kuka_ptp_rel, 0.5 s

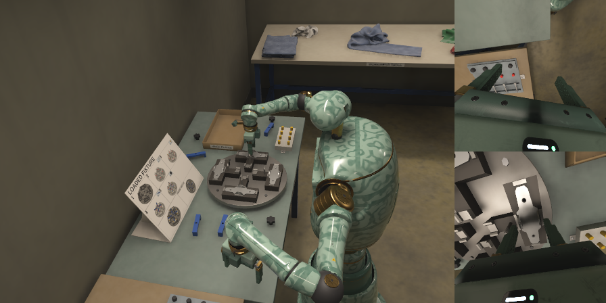R joints 75 62 -67 104 -139 116 2, 476 -341 930, 0 0 -100, 0 -100 0, 53. L joints 132 94 -107 121 -133 133 -131, 341 451 1045, 0 0 -100, -94 34 0, 110. Torso joints 302. Base. Camera 106 1190 2126, 25 -76 -61, -97 -24 -9

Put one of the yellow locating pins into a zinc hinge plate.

R: PTP_REL {A1 -1.62, A2 14.12, A3 1.60, A4 -0.21, A5 6.18, A6 -3.68, A7 -11.18}
